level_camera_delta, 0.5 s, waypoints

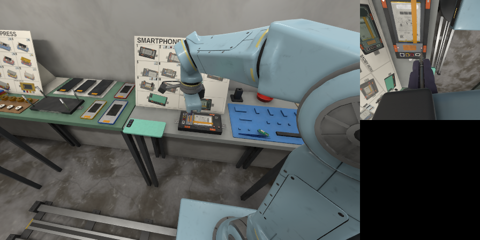R 35 326 367, 2 100 0, 9 0 -100, 7. Base. Head 8 46. Camera 427, 0 72 70, 100 0 0

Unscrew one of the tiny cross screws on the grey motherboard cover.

R502502499501592500493 B500500500
